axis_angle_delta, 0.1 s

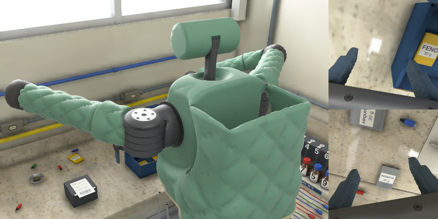R 773 -492 145, 0 0 -100, -86 -51 0, 77. L 581 56 108, 0 0 -100, 5 -100 0, 77. Base. Camera -756 726 1121, 74 -50 -45, -55 -83 1

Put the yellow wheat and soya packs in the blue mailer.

right position: 0.4 -5.6 -1.2; rotation: 0.00 -0.07 -1.00 6.5
left position: 0.5 5.5 -0.5; rotation: 0.02 0.04 1.00 1.5
base: 0.0 0.0 0.0
